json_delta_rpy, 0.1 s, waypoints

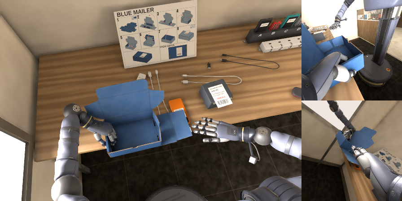R 353 -252 841, 28 38 -88, 52 71 47, 30, tips 56 104 74, 27 143 97, 4 154 102, -17 145 98, -40 123 85. L 491 189 833, -52 5 -85, 32 94 -14, 3, tips 18 -43 122, 21 -62 125, 3 -59 125, -12 -56 121, -27 -56 109. Base. Camera 189 93 1777, 42 -16 -89, -37 -93 -1

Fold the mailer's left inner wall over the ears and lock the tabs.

{"right": {"position": {"x": 0.5, "y": 0.4, "z": -0.5}, "rotation": {"roll": -0.2, "pitch": 0.1, "yaw": 0.4}, "thumb": {"thumb_x": 0.0, "thumb_y": 0.0, "thumb_z": -0.1}, "index": {"index_x": 0.1, "index_y": 0.0, "index_z": 0.0}, "middle": {"middle_x": 0.1, "middle_y": -0.7, "middle_z": 0.7}, "ring": {"ring_x": -0.1, "ring_y": 0.0, "ring_z": 0.0}, "little": {"little_x": 0.1, "little_y": 0.6, "little_z": -0.3}}, "left": {"position": {"x": 1.6, "y": 0.7, "z": 0.2}, "rotation": {"roll": 0.3, "pitch": 0.3, "yaw": -1.7}, "grip": 0.00, "thumb": {"thumb_x": 0.8, "thumb_y": -26.1, "thumb_z": -14.1}, "index": {"index_x": -0.9, "index_y": 17.1, "index_z": -6.9}, "middle": {"middle_x": 1.2, "middle_y": 10.7, "middle_z": -4.9}, "ring": {"ring_x": 0.2, "ring_y": 2.0, "ring_z": -0.8}, "little": {"little_x": -0.3, "little_y": 1.0, "little_z": -0.6}}}
